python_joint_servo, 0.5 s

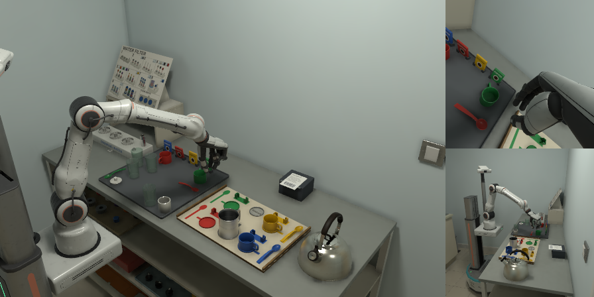R joints 20 13 102 18 40 -55, 662 -137 133, -1 0 -100, 99 11 -1, 21, tips 21 45 177, 34 88 178, 9 88 178, -14 57 93, -30 56 84. Torso joints 459. Base. Camera -514 -1250 1113, 66 58 -48, 66 -75 -1
arm.servo_j([0.351, 0.223, 1.788, 0.306, 0.702, -0.967])
arm.gripper.move(0.021)
arm.move_thumb(0.021, 0.045, 0.177)
arm.move_index(0.034, 0.088, 0.178)
arm.move_middle(0.009, 0.088, 0.178)
arm.move_ring(-0.014, 0.057, 0.093)
arm.move_little(-0.030, 0.056, 0.084)
torso.move(0.459)
base.move(0.000, 0.000, 0.000)

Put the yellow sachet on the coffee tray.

arm.servo_j([0.062, 0.332, 1.664, -0.004, 0.591, -0.370])
arm.gripper.move(0.022)
arm.move_ring(-0.014, 0.057, 0.094)
arm.move_little(-0.030, 0.056, 0.085)
